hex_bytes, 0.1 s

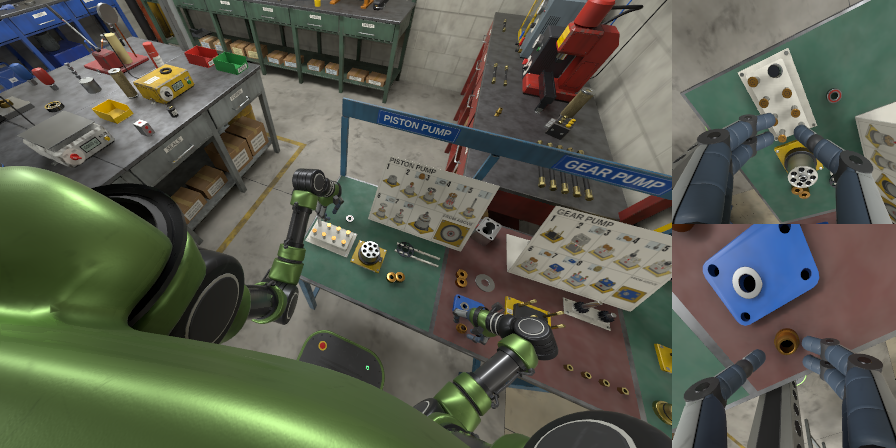R 440 840 110, -1 100 0, 67 1 -74, 40, tips 0 -29 145, 12 28 147, -12 28 147. L -22 711 495, 0 100 0, 80 0 60, 20, tips 0 19 145, 12 -18 146, -12 -18 146. Base. Camera 1700, 0 85 53, 100 0 0

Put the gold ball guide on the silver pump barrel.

7FC7FC82A7F780B80AAE98008008008008008008008008007FC7FE7FD800800800D68800800800800800800800800800800800800
